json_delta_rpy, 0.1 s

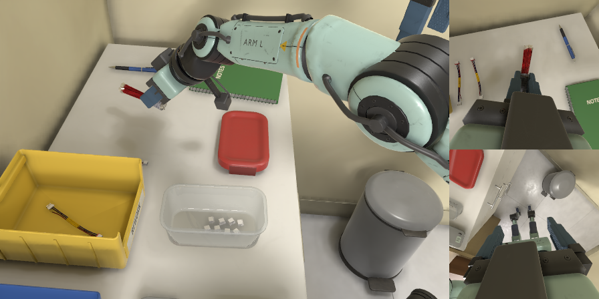R 342 -61 257, 0 0 -100, 0 -100 0, 94. L 673 241 75, 63 20 -75, 31 -95 1, 17. Camera 144 543 532, 51 -49 -71, -66 -75 4

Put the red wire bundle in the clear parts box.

{"left": {"position": {"x": -18.6, "y": 2.7, "z": 10.0}, "rotation": {"roll": -0.1, "pitch": 0.5, "yaw": 2.4}, "grip": 0.12}}
